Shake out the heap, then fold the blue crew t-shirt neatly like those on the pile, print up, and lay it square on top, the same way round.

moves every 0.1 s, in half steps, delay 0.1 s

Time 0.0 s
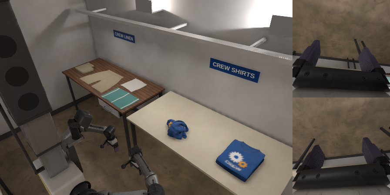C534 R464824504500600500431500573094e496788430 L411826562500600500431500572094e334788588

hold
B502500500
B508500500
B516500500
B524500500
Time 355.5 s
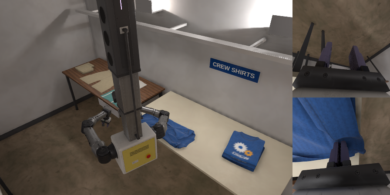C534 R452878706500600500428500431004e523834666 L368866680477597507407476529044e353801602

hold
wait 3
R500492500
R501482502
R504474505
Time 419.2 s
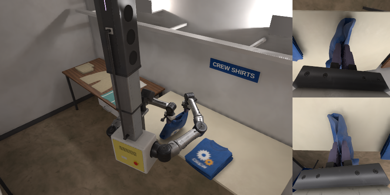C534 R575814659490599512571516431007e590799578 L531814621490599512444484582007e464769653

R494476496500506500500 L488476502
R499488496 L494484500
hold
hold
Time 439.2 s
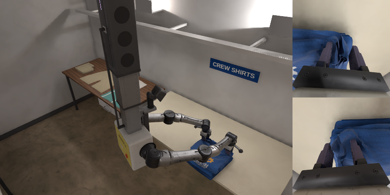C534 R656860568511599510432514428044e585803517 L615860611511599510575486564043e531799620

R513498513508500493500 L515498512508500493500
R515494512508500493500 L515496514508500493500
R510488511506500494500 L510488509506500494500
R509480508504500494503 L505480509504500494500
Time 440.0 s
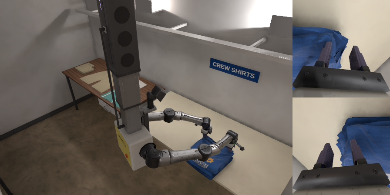C534 R660852571517597516433523429046e585801517 L619852615517597516574476563046e531795621

R496450482494500506500 L484450495494500506500
R493446479494500506500e507466478 L477446493494500508500
R490448476494500506500 L474446492494500506500
R488448472494500506500 L473448490494500506500
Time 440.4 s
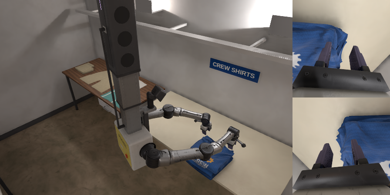C534 R659841568514598512433518428047e587795514 L615842614513598513575482563046e530788627

R490458476496500506500 L475458489496500506500
R491466480 L480468492
R494484489499500503500 L488482496499500503500
R498494494
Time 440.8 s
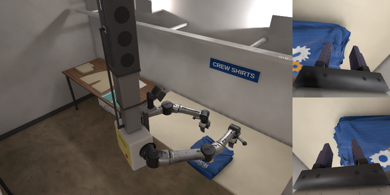C534 R657834564511599510432515428047e588791508 L611834612511599511576485564046e528783633

L500500500498500501500
hold
R497500499500500500503 L499502496500500500504
R481500488503502497500 L485502480503500497500e496490512
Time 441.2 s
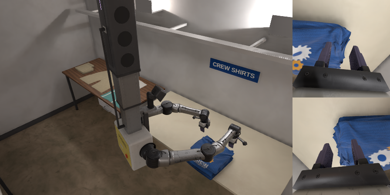C534 R657833563510599509432514428047e589790507 L610833612510599510575486564046e528783633

R461500471506502494508 L470502462506498494509e489484523
R441502453510502492500 L455500442508498491500e488478525
R429504446512502492509 L446502430509498489511
R424504444511502490500 L441504427511496488500
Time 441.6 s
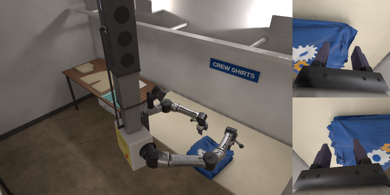C534 R648833556515598514432521430059e589792491 L603833603515598514574479564059e527780637

R421506443513502489507e472510374 L441504427511496488506
R424506444513504489500e467504385 L443504427511498488500
R427506447513504489506e462506395 L446506430511498488507
R431508452513502489500e462502407 L448508435513496487500
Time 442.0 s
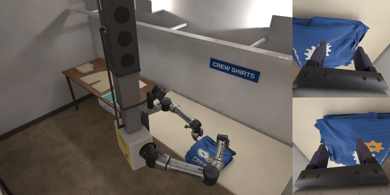C534 R632834545524594522433533434072e584795465 L591834587524594522570467563071e526776637

R433508453513502489500e457504413 L450506441513496487500
R438510456514502487500e456502422 L453510442513498487500
R443512458514500487500 L456512445512500485500
R446520459514500487500 L456520447514500485500
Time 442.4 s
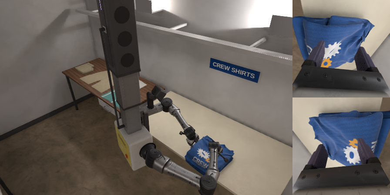C534 R618835536534589531436546439074e575795447 L581836575533589532565454561074e528774631

R447522463514500487500 L458522451514500487500e515496451
R450528464514500487500 L461526454514500487500
R454532465514500487500 L464530457514500487500
R460532469513500487500 L467532460513500487500
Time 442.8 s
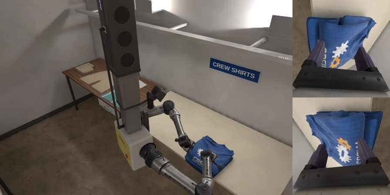C534 R608841528542581540441558444074e565795433 L572841565542581540559442556074e531773621

R464532474511498488500 L471530465511500488500
R473526482509498490500 L479526476509500490500
R481520488508500493500 L486520484508500493500
R491510492 L493510492
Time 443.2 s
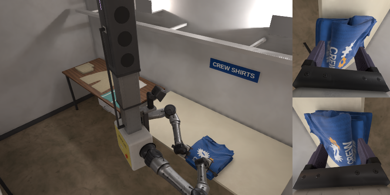C534 R601847523548574546446567449074e557795425 L567847558549574546554433551074e534777611

L497504497
hold
hold
R503508503 L503508503
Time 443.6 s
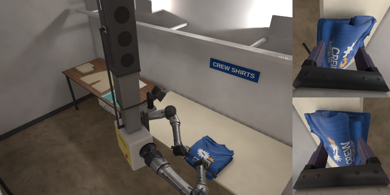C534 R600847522549573547447568450074e556795424 L566848558549573547553432550074e534778609

R506518506 L506518506
R510526511 L510526511
R512530511 L513528513
R510530511 L512528511
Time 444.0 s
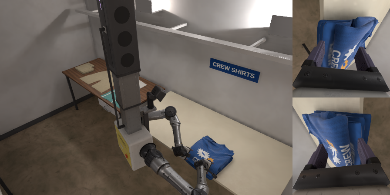C534 R602851524549573547447568450074e557796425 L568852559549573547553432550074e534780609

R510526509 L509526508
R507520508 L507522508
R506518506 L506518506e501518508
R505512502 L506512504e499524509
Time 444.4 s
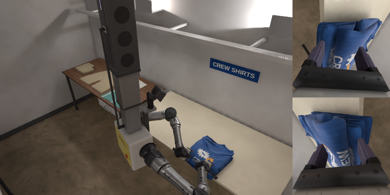C534 R603856525549573547447568450074e560800428 L570856561549573547553432550074e534784610

R503508501499500498492e499504498 L503508503500500500492e499522511
R503504501e504500505 L503504503e496514508
R504504505500500500484 L503504503500500500484
R506506506 L506506504
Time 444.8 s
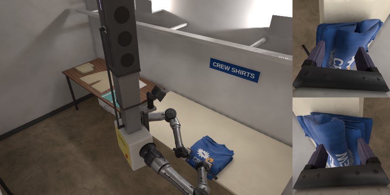C534 R604858526550573547447568449073e560801429 L571858562549573547553432550074e534788612

R506506504500500500482 L506506504499500498481
R504506505 L504506505
R504506505500500500492 L504506505500500500491
R506506504 L506506506
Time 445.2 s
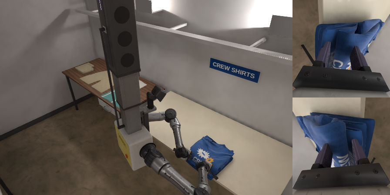C534 R605859527550573547447568449046e561802430 L571860563550573547553432550046e534789612

R506506504500500500492 L506506504500500500492
R506506504 L506506504
R504506505500500500492 L506506504500500500492
R504506507 L504506507
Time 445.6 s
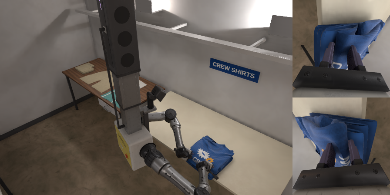C534 R607861528550573547447568449030e562802431 L573861564549573547553432550030e534789613

R506506506500500500490 L504506505500500500490
R506506504 L506506504500500500490
R506506504500500500491 L506506504500500500491
R506506504500500500492 L504506505500500500492
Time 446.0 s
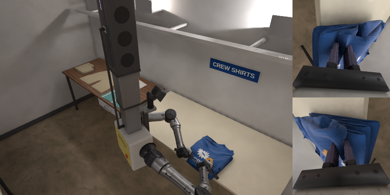C534 R607862529550573547447568449017e563803432 L574862565549573547553432550017e534790613

R504506505500500500495 L504506505500500500495
R501506504500500500495 L504504505
hold
R501504502
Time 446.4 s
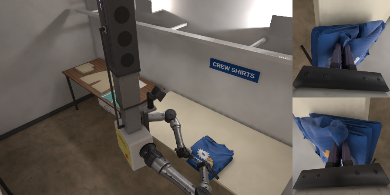C534 R608862530550573547447568450008e563804433 L574863565549573547553432550007e533791613

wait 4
R497502499 L497498499
R494498496 L494496496
R489498493 L490496491
R486498490 L487498487
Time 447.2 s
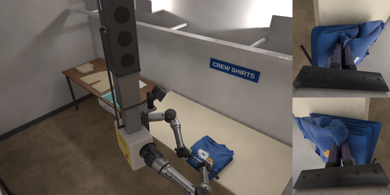C534 R608862529550573547447569450008e563804433 L574862565550573547553432550006e533790613

R485500486 L484498484
R484500484 L482500485
R484500484 L484502484
R484502484 L484502484
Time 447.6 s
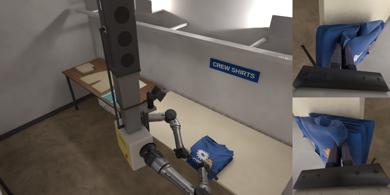C534 R605861527550573547447568450008e561803430 L571862562550573547553432550006e534791612

R483502482 L482500485
R482500485 L482500485
R485500488 L487502487
R490502491 L490502491
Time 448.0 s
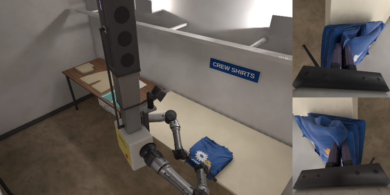C534 R602861524550573547447568450008e559801428 L568862560550573547553432550006e534791610

hold
hold
R497500499
hold
hold
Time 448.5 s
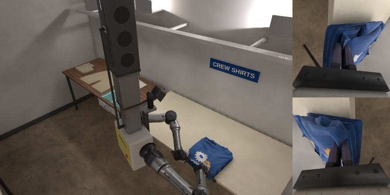C534 R601861523550573547447568450008e558801427 L567862558550573547553432550006e534792609

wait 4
R497502497502500499500 L497500497502500499500
R496502495503500497500 L494500496503500497500
R494502494504500494500 L494502494504500494500e502494482
R491502492506500494500 L491502492506500494500
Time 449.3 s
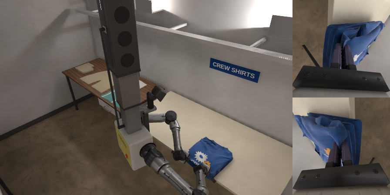C534 R601862523550572548448570450008e557800426 L567862558550572548552430549006e534792608

R491502492508500493500 L490502491508500493500
R491500492508500493500 L491500492508500491500
R494500494506500494500 L494502494506500494500
R494500496 L494502496505500496500
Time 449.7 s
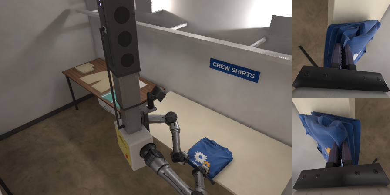C534 R599862521554566552452575454008e555800424 L565862557554566552548425546006e534791604

R497502497501500497500
R499502498
hold
hold
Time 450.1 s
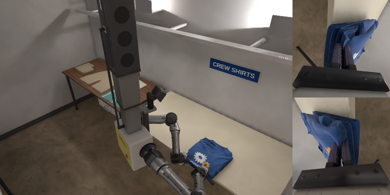C534 R599862521556564553454577456008e554800423 L565862556556564553547423544006e534791602

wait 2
R497498499500500500511 L499498498500500500512
R497498499500500500525 L499496498500500500526
R499496498 L497496499
R499496498500500500535 L497496499498500501540
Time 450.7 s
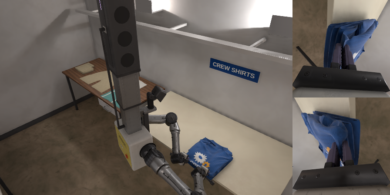C534 R598861521556564553454577456016e554800423 L565861556556564553547423544006e535791602

R500494500 L500496500
R497494499500500500518 L499494498500500500530
R490496491499500503500 L490496491
R481500481497500503500 L481498481499500503513
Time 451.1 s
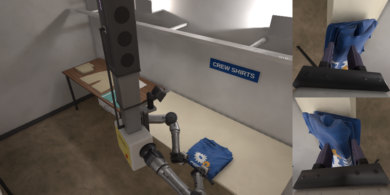C534 R598860520556564553453577456047e554799423 L564860556556564553547423544040e535791603

R472500474497500503500 L472500474496500506500
R469500472495500504504 L469500472496500506500
R472498474496500506500 L472498474495500504500
R478496478494500506500 L478496478495500504504
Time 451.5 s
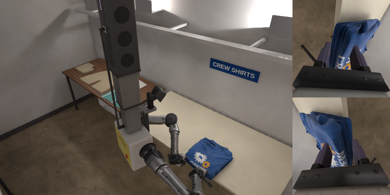C534 R593860516554567551452574454051e550796420 L559860551554567551549426546049e535792600

R484492484494500506500 L484492484492500507500
R491486492492500509500 L490486491491500510500
R497468499487500513500 L497468497487500513500
R502450499484500516500 L501452502486500515500
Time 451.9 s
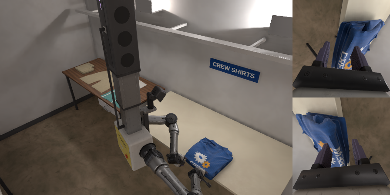C534 R589858512550573547447568450051e548793417 L555858547550573547553432550053e534793600

R503442501485500518500 L503442503485500518500e499468540
R504442505485500518497 L506442506485500518497e498468539
R515444514483500519500 L513444514483500519500
R527448524482500517500 L524448528484500516495
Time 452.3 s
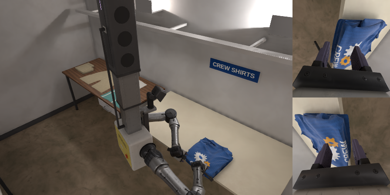C534 R590846512540584538439555443051e549790418 L556846548540584538561445557053e534787608

R539450533484500516500e556512546 L535450539484500516500
R545456538486500515500e560508551 L538456542486500515500
R541464532489500512500e550510548 L534466537489500512500
R530476526492500509500e540508541 L527476529492500509500
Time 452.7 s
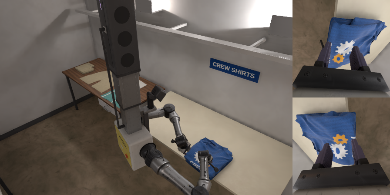C534 R598836519530591528434541437048e559793426 L563836556530591528567459563048e532782620

R515488514496500506500e520506521 L514486516
R506496504498500501497e507504508 L504496505498500501500
R501500497499500498497e500498500
R499502498500500500497
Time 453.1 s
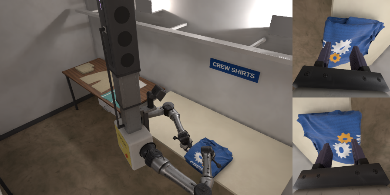C534 R601833522527593526433537436048e564794432 L566834559527593526568463564048e531781625

R500498500500500500500
hold
hold
hold
hold
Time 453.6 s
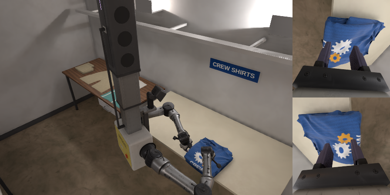C534 R601833522527593526433537436045e564794432 L566834559527593526567462564048e531781625

hold
R500502500
hold
R502502499
hold
R500500500
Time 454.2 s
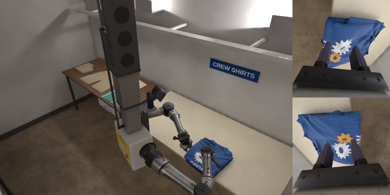C534 R601834522527593526433537436045e564794432 L566834559527593526568462564048e531781625

hold
R509500508499500503500 L510500509499500503497
R527500523497500503500 L526500525497500503500
R544500542494500506500 L545502544494498506500
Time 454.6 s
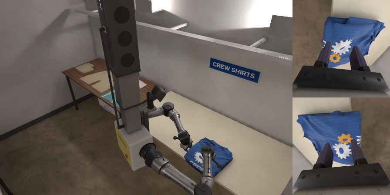C534 R603834522526593525432536436045e565794432 L567834560526593525568464564048e531781625

R557502556491500510500 L558502558491500510500
R564504563489500510500 L564502563489500510500
R566504564489500510500 L566504564489500510500
R565504560489500510497 L566504562489500510500
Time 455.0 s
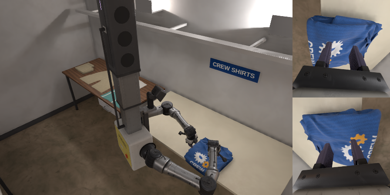C534 R615834534520596519430527434045e575798447 L579834572520596519570473566045e529784632

R563504559489500512500 L563506559489500512500
R559506556489500510500 L557506556489500512497
R556506553491500510500 L554506551491500510500
R553510549492502507500e523492585 L550510548490500508500e504504494
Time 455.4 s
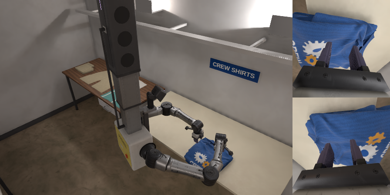C534 R628835546511599511429516432042e584799467 L592835584511599511572484568045e528787635

R550514546492502507500 L549514544492500507500
R549516544492500507500 L547516543494500506500
R547522543492500507500 L541522539494500506500
R541524539494500506500 L538524536494500506500
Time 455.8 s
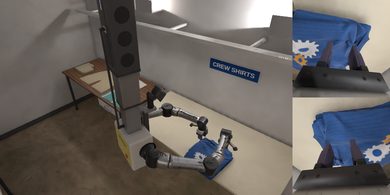C534 R637838555506600506428508431042e588798485 L601838593506600506572492568042e528789632

R537526534493500504500 L534524533494500506500
R530524526495500504500 L527522523496500506500
R524520519497500503500 L520518516497500503500
R514512510496500501500 L512512511
